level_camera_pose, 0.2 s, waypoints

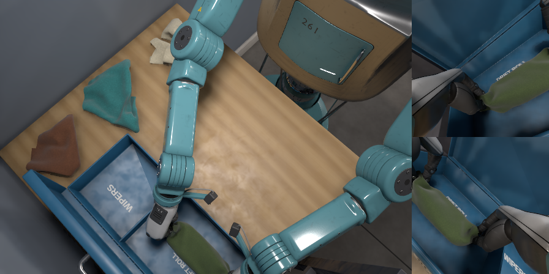R -87 888 38, 9 99 -5, -58 1 -82, 0, tips 14 39 124, 22 50 126, 4 42 122. L 56 887 -95, -2 100 3, 59 -2 81, 0, tips 9 -39 124, 21 -46 124, 7 -51 126. Base. Camera 1773, 1 96 29, 100 -1 0
R478722259509599495442501418000t500500500i500500500m500500500 L514722226498600503559498581000t500500500i500500500m500500500 B500500500

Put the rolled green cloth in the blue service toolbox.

R479723260509599495442502418000t505530484i495475487m501495497 L515723227498600503558499581000t510467484i497521489m498512494
